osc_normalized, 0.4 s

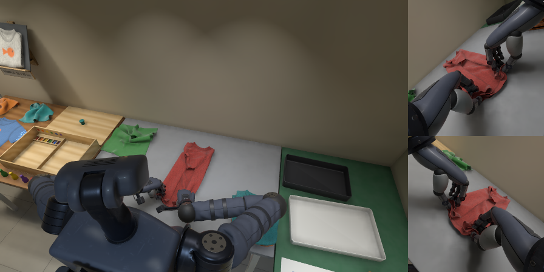R 347 -6 22, 6 20 -98, 95 29 11, 2, tips 16 42 122, 21 59 125, 4 58 124, -13 56 122, -27 57 109. L 363 100 20, 2 -21 -98, -86 49 -12, 0, tips 17 -41 122, 21 -56 125, 4 -56 124, -12 -53 122, -27 -54 110. Base. Camera -121 -270 1020, 66 20 -72, 27 -96 -2

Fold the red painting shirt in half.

[0.104, -0.008, 0.168, 0.006, 0.036, 0.001, 1.00, -0.005, -0.063, 0.032, -0.003, 0.031, 0.013, -0.001, 0.013, 0.013, -0.001, -0.008, -0.004, -0.001, -0.006, 0.000, 0.107, -0.011, 0.171, 0.007, 0.024, 0.000, 1.00, -0.011, 0.056, 0.029, 0.008, -0.032, 0.009, -0.001, -0.013, 0.012, 0.000, 0.002, -0.006, 0.000, 0.000, 0.000, 0.000, 0.000, 0.000]
